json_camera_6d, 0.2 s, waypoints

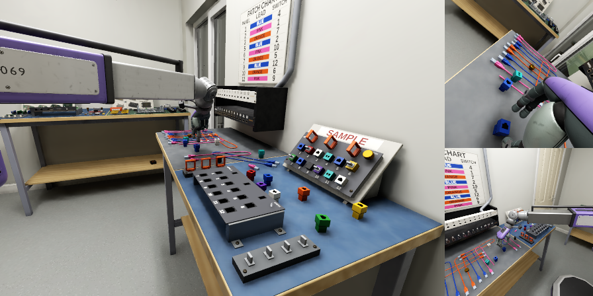R -108 -46 896, -1 96 29, -30 -28 91, 39, tips 15 18 122, 24 72 123, 6 72 123, -9 32 78, -19 32 70. Base. Camera 285, 2 -96 -29
{"arm": {"position": [-0.108, -0.046, 0.896], "rotation": [-0.954, 0.079, -0.288, -0.299, -0.280, 0.912], "gripper": 0.039, "thumb": [0.015, 0.018, 0.122], "index": [0.024, 0.072, 0.123], "middle": [0.006, 0.072, 0.123], "ring": [-0.009, 0.032, 0.078], "little": [-0.019, 0.032, 0.070]}, "base": [0.000, 0.000, 0.000]}

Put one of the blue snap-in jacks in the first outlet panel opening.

{"arm": {"position": [-0.111, -0.037, 0.906], "rotation": [-0.931, 0.095, -0.352, -0.364, -0.280, 0.888], "gripper": 0.025, "thumb": [0.016, 0.034, 0.119], "index": [0.023, 0.066, 0.122], "middle": [0.006, 0.066, 0.121], "ring": [-0.009, 0.031, 0.076], "little": [-0.018, 0.032, 0.069]}, "base": [0.000, 0.000, 0.000]}
